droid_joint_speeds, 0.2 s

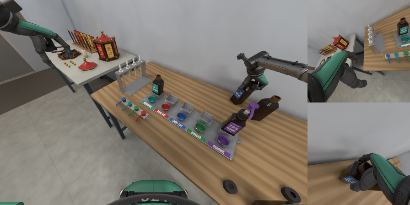R joints 97 46 -112 45 67 -72 90, 609 -563 112, 0 0 -100, 13 -99 0, 74, tips 15 2 125, 24 91 126, 7 91 126, -10 40 66, -22 39 59. L joints 101 76 -72 98 87 -76 11, 525 366 334, 0 1 -100, -98 21 0, 67, tips 15 -6 125, 24 -87 125, 6 -88 125, -10 -40 66, -21 -39 60. Torso joints 264. Base. Head 0 41. Camera 128 0 517, 68 0 -74, 0 -100 0

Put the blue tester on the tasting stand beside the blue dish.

[0.00, 0.00, 0.00, 0.00, 0.00, 0.00, 0.00, 0.30, 0.000, 0.029, 0.000, 0.000, -0.021, 0.000, 0.000, -0.026, 0.000, 0.000, 0.000, 0.000, 0.000, 0.000, 0.000, 0.00, 0.00, 0.00, 0.00, 0.00, 0.00, 0.00, 0.31, 0.000, 0.000, 0.000, 0.000, 0.000, 0.000, 0.000, 0.000, 0.000, 0.000, 0.000, 0.000, 0.000, 0.000, 0.000, 0.000, 0.000, 0.000, 0.00, 0.00, 0.00]
